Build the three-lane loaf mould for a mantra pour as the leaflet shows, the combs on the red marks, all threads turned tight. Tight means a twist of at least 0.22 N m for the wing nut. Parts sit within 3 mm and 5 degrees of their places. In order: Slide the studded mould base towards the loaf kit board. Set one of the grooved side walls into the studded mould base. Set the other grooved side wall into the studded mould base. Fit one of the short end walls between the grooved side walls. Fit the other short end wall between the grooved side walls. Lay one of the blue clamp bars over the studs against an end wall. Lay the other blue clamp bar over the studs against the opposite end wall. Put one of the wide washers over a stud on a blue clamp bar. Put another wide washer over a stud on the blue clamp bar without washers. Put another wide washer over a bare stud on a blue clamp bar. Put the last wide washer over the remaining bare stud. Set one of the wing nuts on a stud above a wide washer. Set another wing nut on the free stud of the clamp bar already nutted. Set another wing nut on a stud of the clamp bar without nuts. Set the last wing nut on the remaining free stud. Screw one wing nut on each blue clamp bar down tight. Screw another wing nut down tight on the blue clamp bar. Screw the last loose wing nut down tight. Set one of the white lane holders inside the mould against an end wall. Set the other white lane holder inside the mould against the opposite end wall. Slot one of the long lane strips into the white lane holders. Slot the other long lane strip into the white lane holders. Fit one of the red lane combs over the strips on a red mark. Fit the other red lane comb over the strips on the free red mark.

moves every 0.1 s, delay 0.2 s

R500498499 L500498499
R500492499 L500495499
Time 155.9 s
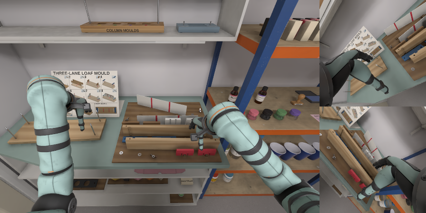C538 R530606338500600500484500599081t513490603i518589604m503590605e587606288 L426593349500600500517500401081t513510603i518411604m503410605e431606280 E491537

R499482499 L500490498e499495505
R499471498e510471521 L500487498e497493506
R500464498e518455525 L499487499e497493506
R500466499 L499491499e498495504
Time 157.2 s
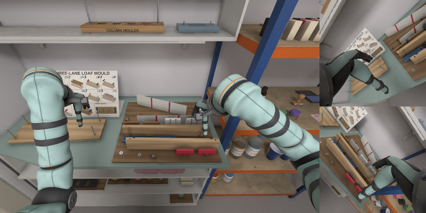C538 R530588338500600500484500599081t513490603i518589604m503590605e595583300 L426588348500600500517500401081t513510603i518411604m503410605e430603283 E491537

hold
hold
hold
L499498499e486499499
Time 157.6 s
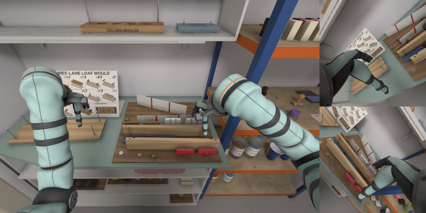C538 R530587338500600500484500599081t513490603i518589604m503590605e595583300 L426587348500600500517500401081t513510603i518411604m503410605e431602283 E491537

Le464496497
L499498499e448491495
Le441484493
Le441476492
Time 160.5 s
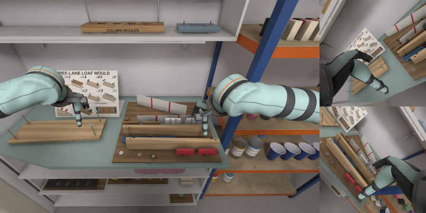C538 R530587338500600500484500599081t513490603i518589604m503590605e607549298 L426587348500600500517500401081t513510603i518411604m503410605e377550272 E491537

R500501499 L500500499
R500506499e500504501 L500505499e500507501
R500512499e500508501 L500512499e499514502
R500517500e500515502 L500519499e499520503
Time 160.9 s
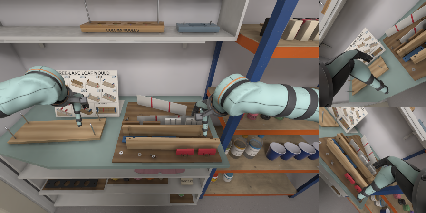C538 R530588338500600500484500599081t513490603i518589604m503590605e607549298 L426587348500600500517500401081t513510603i518411604m503410605e377550272 E491537

R500522500e500520503 L500522500e499524503
R500524500e500520503 L500523500500500500500e499523503
R500521499e500518503 L500522499e498521503
R500520498500500500500e500519504 L500520498e498521503
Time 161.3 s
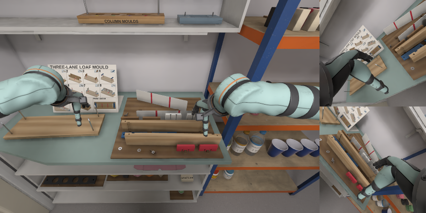C540 R531589335500600499484501599081t513490603i518589604m503590605e608548297 L427589346500600500516500401081t513510603i518411604m503410605e376551271 E491537

R500520498e500520504 L500519498e498522504
R500520499e500521504 L500520499e498523504
R500520499e500520504 L500520500e498522504
R500519499e500519504 L500519499e498520504
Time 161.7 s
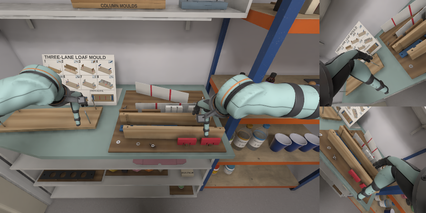C541 R531588332500600499484501599081t513490603i518589604m503590605e609545294 L427588343500600500517500401081t513510603i518411604m503410605e376549269 E491537

R500518499e500519505 L500518498e498520504
R500518499e500519505 L500518499e498521505
R500518498e500519505 L500518499e498521505
R500518499e500519505 L500518499e497520505
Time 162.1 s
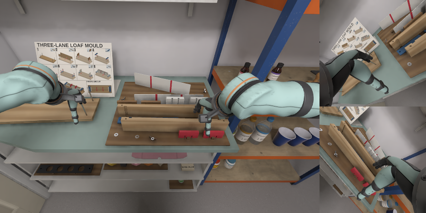C543 R532587327500600499484501599081t513490603i518589604m503590605e610544292 L428587338500600500517500401081t513510603i518411604m503410605e375549266 E491537

R500518499e500519505 L500518498e497520505
R500515498e500518505 L500515498e497520505
R500509498e500513504 L500509498e498515504
R500503498e500507502 Le499507503
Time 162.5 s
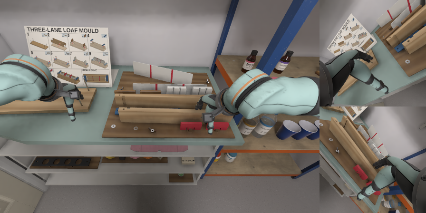C546 R533585322500600499484501599081t513490603i518589604m503590605e611541288 L429585332500600500517500401081t513510603i518411604m503410605e375547262 E491537

L501498498
hold
R500499498 L500499498
hold
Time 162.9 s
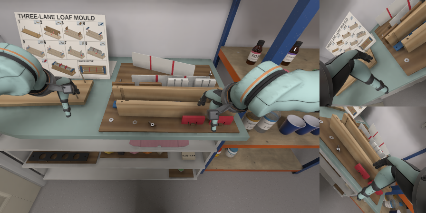C547 R533581319500600500484500599081t513490603i518589604m503590605e612537285 L430581329500600500516500401081t513510603i518411604m503410605e375543259 E491537

hold
E508502
E524508
E538512
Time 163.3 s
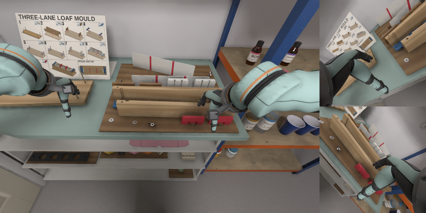C547 R533582319500600499484501599081t513490603i518589604m503590605e612538285 L430582330500600500516500401081t513510603i518411604m503410605e375543260 E491537

E537512
L500499499
hold
hold
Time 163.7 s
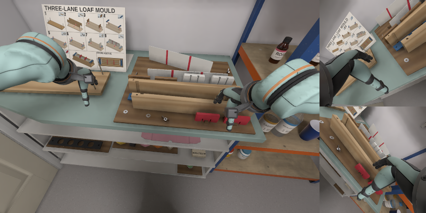C549 R545581314500600499498501600081t513490603i518589604m503590605e619537270 L444581338500600500503500400081t513510603i518411604m503410605e380542277 E499540

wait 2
R500499499
hold
R502494501501501500500
R507485505501502500500
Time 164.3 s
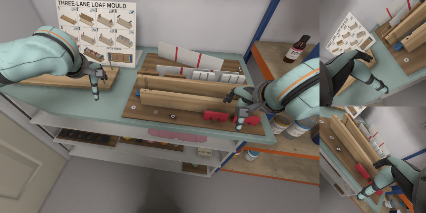C550 R547581313500600499500501600081t513490603i518589604m503590605e619537267 L447580340500600500500500400081t513510603i518411604m503410605e381542279 E500540

R512474510500504500500
R517463515500507500500
R520458518500508500500
R520458518500508499500
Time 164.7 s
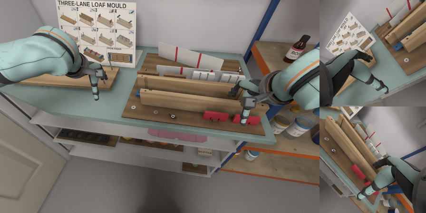C550 R550574315500600500503500600081t513490603i518589604m503590605e620534265 L447581340500600500500500400081t513510603i518411604m503410605e381542279 E500540

R516465515501506499500
R511475510501504500500
R507485505500503500500
R503493501
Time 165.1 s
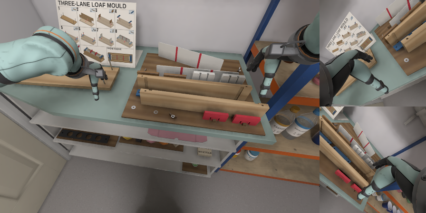C550 R559557323500600500514500599081t513490603i518589604m503590605e619528263 L447581340500600500500500400081t513510603i518411604m503410605e381542280 E500540

hold
hold
B504500498
B514500491
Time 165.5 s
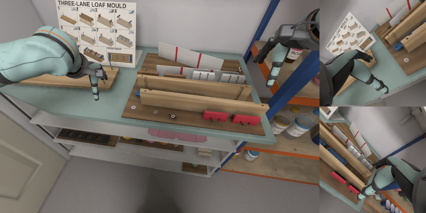C550 R560554325500600500517500599081t513490603i518589604m503590605e619526263 L447581340500600500500500400081t513510603i518411604m503410605e381542279 E500540

B527499482
B540498475
B548498470
B550498468
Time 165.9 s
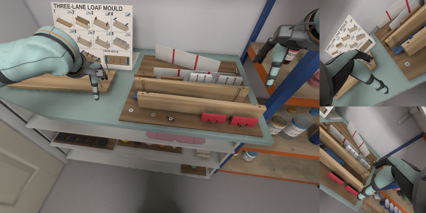C549 R560553326500600501517499599081t513490603i518589604m503590605e620527268 L447580341500600500500500400081t513510603i518411604m503410605e383543287 E500540

B548498469
R501496494501500500500 L500495495501500500500 B541499474
L500495493 B530499481
B515499490
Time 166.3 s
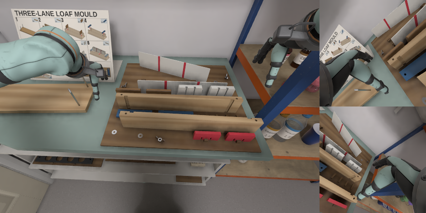C550 R560554325500600499517501599081t513490603i518589604m503590605e619526262 L447581339500600499500499400081t513510603i518411604m503410605e381542278 E500540

hold
hold
hold
hold
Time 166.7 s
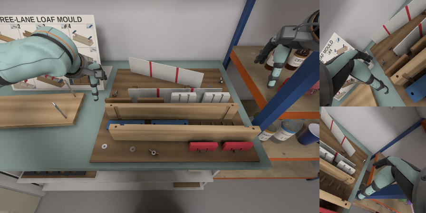C550 R561554324500600500517500599081t513490603i518589604m503590605e619526261 L446581338500600500500500400081t513510603i518411604m503410605e381542277 E500540

hold
hold
hold
hold
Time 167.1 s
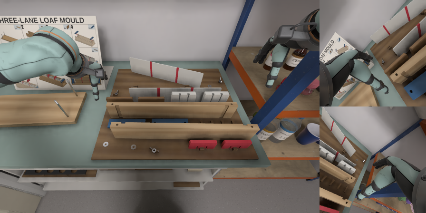C550 R561554325500600500517500599081t513490603i518589604m503590605e619527263 L447581340500600500500500400081t513510603i518411604m503410605e381542279 E500540

L488499495500498500500t500497501i500503501m500503500
L475500495500495500500t500495501i500505501m500505500
R499499500 L461502493500492500500m500505500
L450502491500490500500t500495500i500505500m500505500
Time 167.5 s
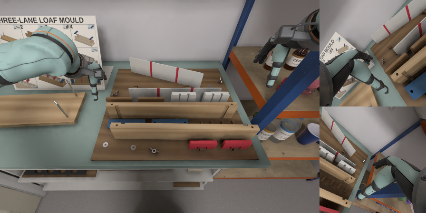C550 R561554325500600500517500599081t513490603i518589604m503590605e619527263 L443581339500600500503500400081t513509604i518412605m503412605e378542276 E500540

L443502488500488500500t500495500i500505500m500505500
L440502487500487500500t500495500i500505500m500505500
L444502488500488501500t500494500i500505500m500505500
L451502491500490501500t500495500i500505500m500505500
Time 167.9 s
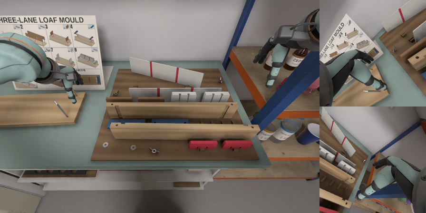C550 R561554325500600500517500599081t513490603i518589604m503590605e619527263 L421582335501600500519500402071t513502604i518420605m504418605e368537258 E500540

L464501493500493501500t500495500i500505500m500505500
L477500495500495500500t500494500i500505500m500505500
L489499497500497500500t500495500i500505500m500505500
Lt500495500i500505500m500505500
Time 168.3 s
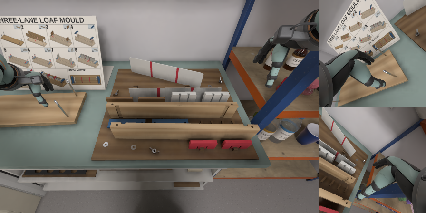C550 R561554325500600500517500599081t513490603i518589604m503590605e619527264 L402584332500600500532500405059t513497604i518425605m504424605e366533247 E500540

L500498499t500495500i500505500m500505500
Lt500495500i500505500m500505500
Lt500495500i500505500m500505500
Lt500496500i500505500m500505500
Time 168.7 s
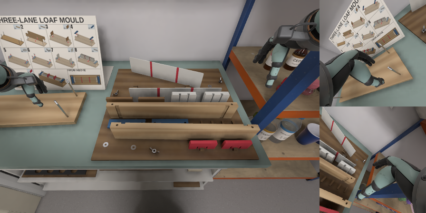C550 R561554325500600500517500599081t513490603i518589604m503590605e619527263 L400584331500600500533500406047t513491604i518431605m504430605e366532247 E500540

Lt500496500i500505500m500505500
Lt500496500i500505500m500505500
Lt500496500i500505500m500505500
Lt500496500i500505500m500505500
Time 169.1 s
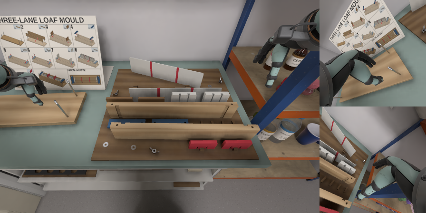C550 R561554325500600500517500599081t513490603i518589604m503590605e619527263 L400584331500600500533500406038t513486604i518437605m504435605e366532247 E500540

Lt500496500i500505500m500505500
Lt500496500i500505500m500505500
L502504499t500496500i500505500m500505500
L503512500t500496500i500505500m500505500
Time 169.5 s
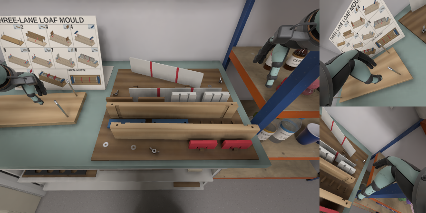C550 R561554325500600500517500599081t513490603i518589604m503590605e619527263 L400584331500600500533500406028t513482604i517443605m504441605e366532247 E500540

L504518500t500496500i500505500m500505500
L504521499t500495500i500506500m500505500
L505517499t500495500i500506500m500505500
L507511499t500495500i500506500m500505500
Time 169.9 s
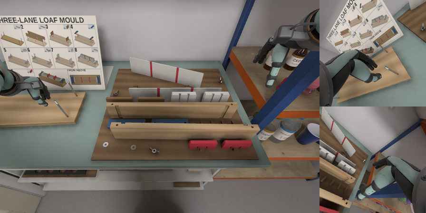C550 R561554325500600500517500599081t513490603i518589604m503590605e619527263 L401590332500600500533500406016t513477605i517449606m504448605e365535249 E500540

L508505499t499495500i500506500m500505500
L508501499t499495500i500505500m500505500
L509499499t500495500m500505500
L510498499t500495500
